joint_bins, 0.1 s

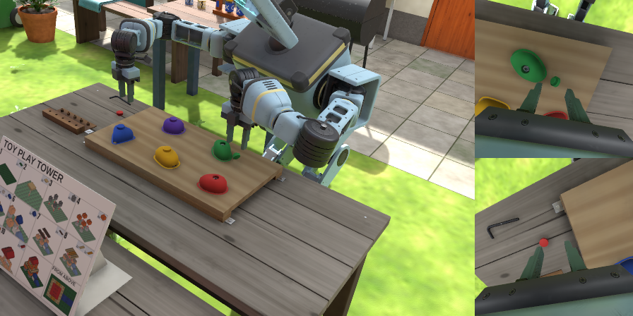R joints 119 80 -81 113 92 -96 33, 433 -432 888, 0 0 -100, -1 100 0, 42. L joints 124 26 -79 128 98 -98 111, 353 70 919, 0 -1 -100, -15 99 -1, 46. Torso joints 334. Base. Camera 1279 951 1684, -61 -58 -54, -73 68 9

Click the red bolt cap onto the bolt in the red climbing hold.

123 128 126 123 125 134 123 97 127 147 133 134 131 125 112 143 128 128 128 128
